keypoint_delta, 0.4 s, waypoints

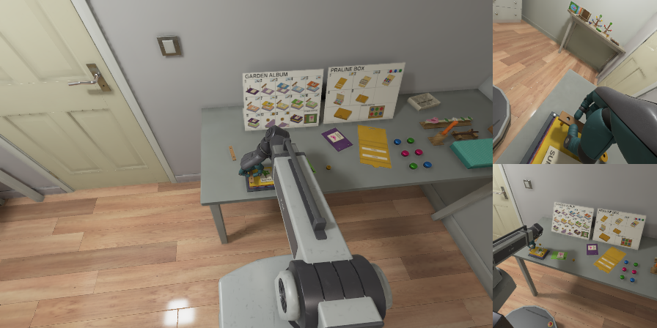R 22 810 500, 9 99 -11, -99 9 -6, 0, tips 18 34 105, 19 60 104, 7 32 70, -8 28 64, -18 31 57. Base. Camera 864, 0 82 57, 100 0 0

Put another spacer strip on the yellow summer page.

R500506499500500502500500502t500507495i501492496m500500500r500500500l501500500 B500500500
